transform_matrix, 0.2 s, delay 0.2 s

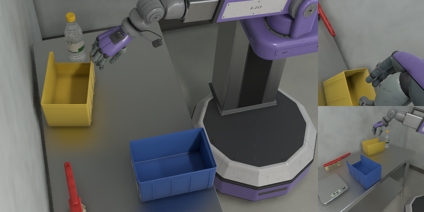R 196 -677 247, -21 -26 -94, 41 -90 16, 28, tips 15 27 121, 21 69 122, 4 70 123, -12 73 120, -28 75 107. Camera 1300 -773 1450, -59 14 -79, 23 97 0
matrix: 0.888 0.411 -0.205 0.196 0.357 -0.898 -0.257 -0.677 -0.290 0.155 -0.944 0.247; gripper: 0.028; thumb: 0.015 0.027 0.121; index: 0.021 0.069 0.122; middle: 0.004 0.070 0.123; ring: -0.012 0.073 0.120; little: -0.028 0.075 0.107

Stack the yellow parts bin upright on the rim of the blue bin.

matrix: 0.931 0.134 -0.339 0.151 0.062 -0.975 -0.214 -0.724 -0.359 0.178 -0.916 0.212; gripper: 0.034; thumb: 0.015 0.023 0.122; index: 0.021 0.072 0.123; middle: 0.004 0.072 0.123
